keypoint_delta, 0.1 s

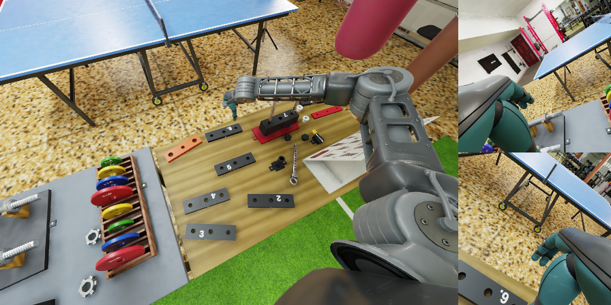R 7 592 564, 0 100 -1, -37 1 93, 77, tips 15 1 125, 24 93 126, 7 93 125, -10 40 66. L -481 394 -69, -27 92 28, 65 39 -65, 96, tips 15 12 123, 21 -106 124, 4 -106 125, -13 -107 122. Base. Head -45 60. Camera 760, 0 87 50, 100 0 0

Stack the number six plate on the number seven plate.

R480550498500501497498499506t500500500i500500500m500500500r500500500 L500500500 B500500500 E500500
